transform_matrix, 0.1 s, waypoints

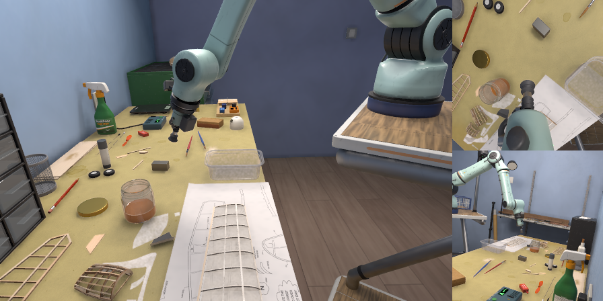R 734 340 146, 42 6 -91, -9 -99 -11, 40. Camera 236 812 398, 53 -75 -39, -83 -56 -3
matrix: 0.904 -0.088 0.418 0.734 -0.124 -0.991 0.059 0.340 0.408 -0.105 -0.907 0.146; gripper: 0.040

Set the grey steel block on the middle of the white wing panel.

matrix: 0.986 -0.107 0.127 0.821 -0.108 -0.994 0.003 0.302 0.126 -0.017 -0.992 0.136
